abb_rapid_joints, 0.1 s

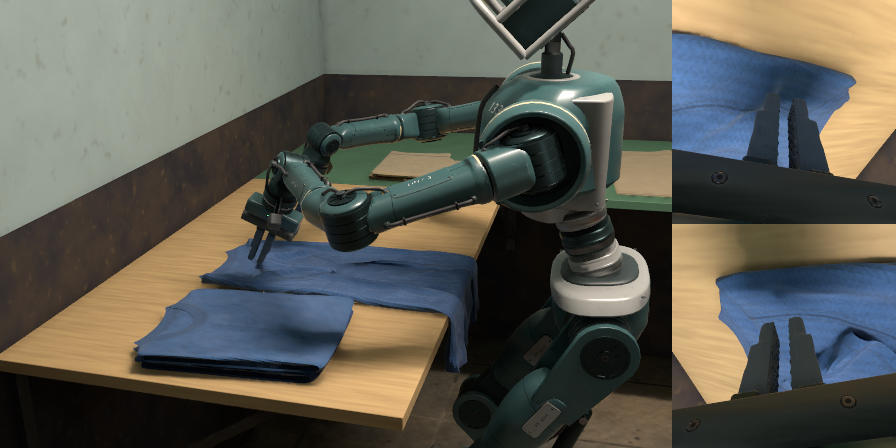R joints 72 34 -77 88 57 -74 -38, 592 -143 874, 42 7 -90, -91 -2 -42, 10. L joints 72 22 -77 83 54 -78 -29, 590 70 873, 41 -5 -91, 91 3 41, 9. Torso joints 359. Base. Camera 22 1576 1489, 24 -91 -33, -97 -25 -3
T_ROB_R: MoveAbsJ [71.8,33.6,-76.6,88.1,57.4,-74.1,-37.7], vmax, fine, tool0;
T_ROB_R: g_MoveTo 10.3;
T_ROB_L: MoveAbsJ [72.3,22.1,-77.4,83.0,53.7,-78.1,-29.0], vmax, fine, tool0;
T_ROB_L: g_MoveTo 9.3;
Set_torso [359.4];
Set_base [0.0,0.0,0.0];

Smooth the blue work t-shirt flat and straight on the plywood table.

T_ROB_R: MoveAbsJ [71.8,33.5,-76.6,88.0,57.4,-74.0,-37.8], vmax, fine, tool0;
T_ROB_L: MoveAbsJ [72.3,22.1,-77.4,82.9,53.7,-78.1,-29.0], vmax, fine, tool0;
T_ROB_L: g_MoveTo 9.7;
Set_base [1.5,0.0,0.0];
